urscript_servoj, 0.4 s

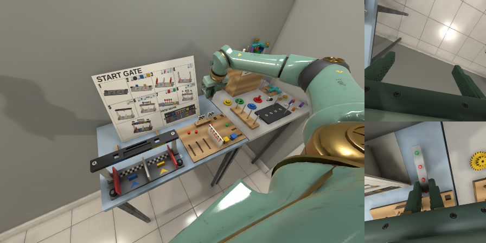R joints 85 72 -83 89 -125 85 5, 528 -488 109, 21 -4 -98, -22 -98 0, 15. L joints 141 58 -128 105 -102 100 -172, 474 338 249, 0 0 -100, 0 100 0, 110. Torso joints 279. Base. Camera 155 -46 532, 54 -39 -74, -58 -81 0
servoj([1.4886, 1.2623, -1.4466, 1.5450, -2.1839, 1.4919, 0.0919]) # right
rq_move(221) # right
servoj([2.4528, 1.0179, -2.2367, 1.8325, -1.7781, 1.7457, -3.0058]) # left
rq_move(0) # left
set_torso([0.279])
set_base([0.000, 0.000, 0.0000])

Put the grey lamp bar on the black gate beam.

servoj([1.7053, 1.2295, -1.4626, 1.7560, -2.3393, 1.8601, 0.4434]) # right
rq_move(255) # right
servoj([2.4515, 1.0175, -2.2366, 1.8320, -1.7780, 1.7445, -3.0054]) # left
